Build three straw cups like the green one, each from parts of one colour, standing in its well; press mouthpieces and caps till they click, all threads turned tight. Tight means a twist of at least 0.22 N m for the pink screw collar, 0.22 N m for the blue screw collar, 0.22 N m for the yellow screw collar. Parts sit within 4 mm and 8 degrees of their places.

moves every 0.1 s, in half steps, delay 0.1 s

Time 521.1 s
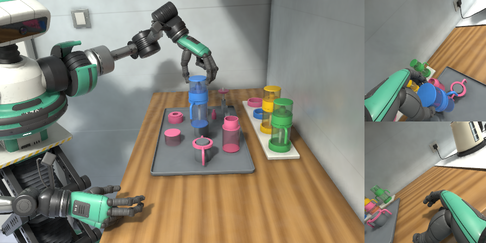C525 R458618406561534571576500435074t515502624i524591625m506591625r490540566l478539560e327592373 L509568484500600500407500536051t515486624i524420625m506421625r490457556l478458551e459553567

L578498578500482500500
L579500575502482499500
L582498572501482497500
L582498570499482498500
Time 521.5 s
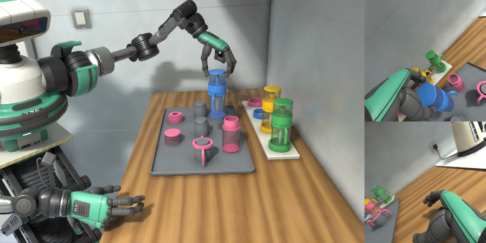C525 R458618406561534571576500435074t515502624i524591625m506591625r490540566l478539560e327592373 L526568501499600500403499523051t515486624i524420626m506420625r490457556l478458551e457556569

L583498568499482498500
L585498567501482497500
L586498565502482499500e513474475
L585498563502482499500
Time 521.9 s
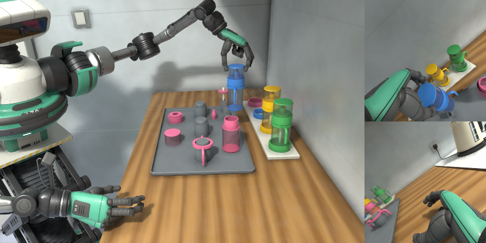C525 R458618406561534571576500435074t515502624i524591625m506591625r490540566l478539560e327592373 L544568516500600500401500510051t516486624i524420626m506420625r490457556l478458551e459554567

L587496562501482497500
L587504560499482498500
L575512551499486498500
L556526537501490497500
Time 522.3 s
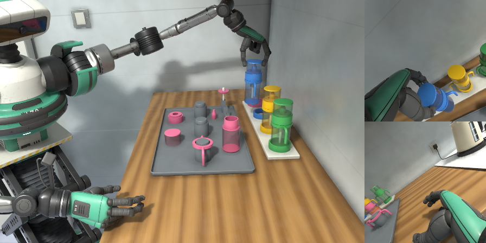C525 R458618406561534571576500435074t515502624i524591625m506591625r490540566l478539560e327592373 L563569530499600500400499497051t516486624i524420626m506420625r490457556l478458551e464548558

L534538521501494496500
L517544507
L507536502
L502516499
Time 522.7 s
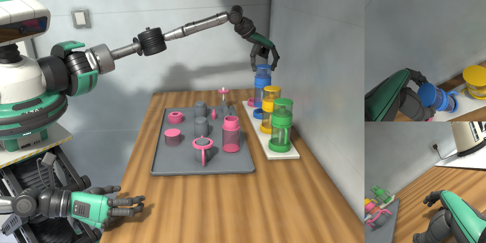C525 R458618406561534571576500435074t515502624i524591625m506591625r490540566l478539560e327592373 L571577536500600500400500492051t516486624i524420626m506420625r490457556l478458551e467549552

L499502498
hold
L498498501500498500500
hold
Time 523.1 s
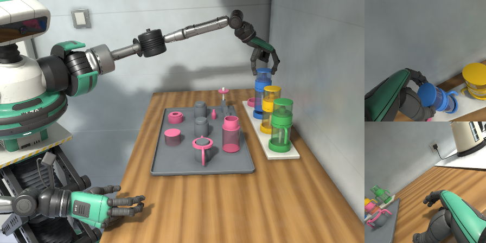C525 R458618406561534571576500435074t515502624i524591625m506591625r490540566l478539560e327592373 L572579536500600500400500492051t516486624i524420626m506420625r490457556l478458551e466550553

L500498500
hold
hold
hold
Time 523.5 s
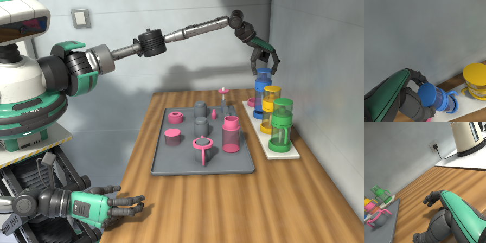C525 R458618406561534571576500435074t515502624i524591625m506591625r490540566l478539560e327592373 L572579536500600500400500491051t516486624i524420626m506420625r490457556l478458551e467550553

hold
L497496499
hold
hold
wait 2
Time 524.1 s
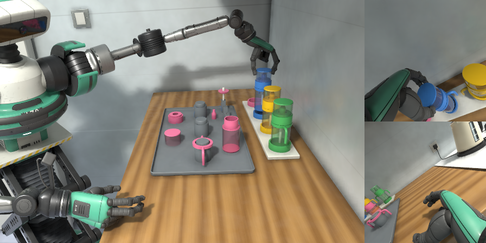C525 R458618406561534571576500435074t515502624i524591625m506591625r490540566l478539560e327592373 L571579536500600500400500491051t516486624i524420626m506420625r490457556l478458551e466549553

L501506502500502500500
L503512501
L503512501500502500500
L500510500
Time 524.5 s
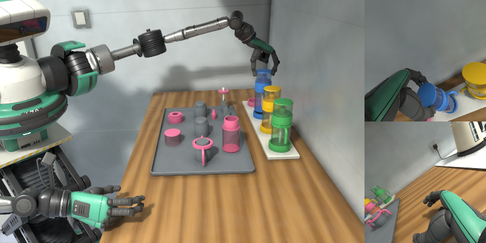C525 R458618406561534571576500435074t515502624i524591625m506591625r490540566l478539560e327592373 L572580536500600500400500492051t516486624i524420626m506420625r490457556l478458551e467550553

L498510501
L498512501
hold
hold
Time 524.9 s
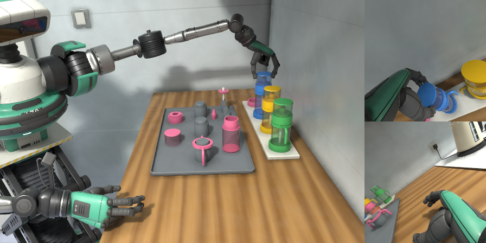C525 R458618406561534571576500435074t515502624i524591625m506591625r490540566l478539560e327592373 L572583536500600500400500492051t516486624i524420626m506420625r490457556l478458551e466551554

L500498500
hold
Lt501477496
hold
L500506500e498496501
L500514500e495498504
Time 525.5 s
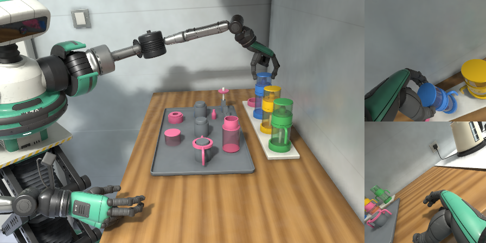C525 R458618406561534571576500435074t515502624i524591625m506591625r490540566l478539560e327592373 L572583536500600500400500492051t515486624i524420626m506420625r490457556l478458551e466551554

L498516501
L498514501t501482497i499509499m500509498
L500506500t500493500i500504500m500503500
Lt500501500i500499500m500499500
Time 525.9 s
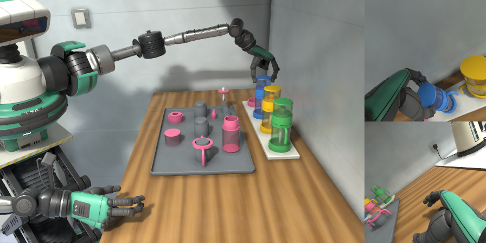C525 R458618406561534571576500435074t515502624i524591625m506591625r490540566l478539560e327592373 L572587536500600500400500492051t515486624i524420626m506420625r490457556l478458551e466551555

Lt500501500
Lt500501500i500498500m500498500
Lt500502500i500498500m500498500
Lt500505500i500495500m500495500r500501501l500500501
